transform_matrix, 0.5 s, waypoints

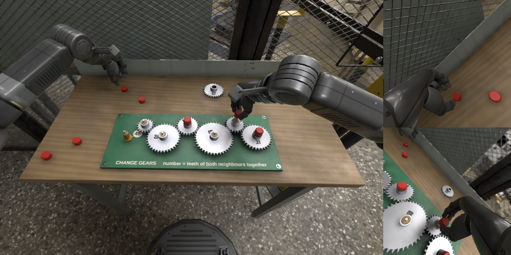R 453 -146 78, -1 1 -100, 97 24 -1, 17, tips 15 29 124, 23 61 125, 5 61 125, -10 43 56, -22 42 51. L 648 278 50, 0 0 -100, -98 19 0, 33, tips 15 -23 124, 24 -70 126, 7 -71 126, -10 -40 66, -22 -39 60. Base. Head 0 50. Camera 101 1 483, 59 0 -81, 0 -100 0
right matrix: -0.242 0.970 -0.014 0.453 0.970 0.243 0.007 -0.146 0.010 -0.012 -1.000 0.078; gripper: 0.017; thumb: 0.015 0.029 0.124; index: 0.023 0.061 0.125; middle: 0.005 0.061 0.125; ring: -0.010 0.043 0.056; little: -0.022 0.042 0.051
left matrix: -0.187 -0.982 -0.002 0.648 -0.982 0.187 -0.004 0.278 0.004 0.001 -1.000 0.050; gripper: 0.033; thumb: 0.015 -0.023 0.124; index: 0.024 -0.070 0.126; middle: 0.007 -0.071 0.126; ring: -0.010 -0.040 0.066; little: -0.022 -0.039 0.060
base: 0.000 0.000 0.000
head: -0.001 0.879

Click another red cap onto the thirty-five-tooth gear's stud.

right matrix: -0.245 0.969 -0.012 0.453 0.969 0.245 0.009 -0.144 0.012 -0.009 -1.000 0.071; gripper: 0.003; thumb: 0.016 0.047 0.119; index: 0.022 0.053 0.122; middle: 0.005 0.053 0.122; little: -0.021 0.041 0.051
left matrix: -0.188 -0.982 0.005 0.648 -0.982 0.188 -0.001 0.279 0.000 -0.005 -1.000 0.041; thumb: 0.015 -0.022 0.124; index: 0.024 -0.071 0.126; middle: 0.006 -0.070 0.126; ring: -0.010 -0.040 0.065; little: -0.021 -0.039 0.060
base: 0.001 -0.001 0.000
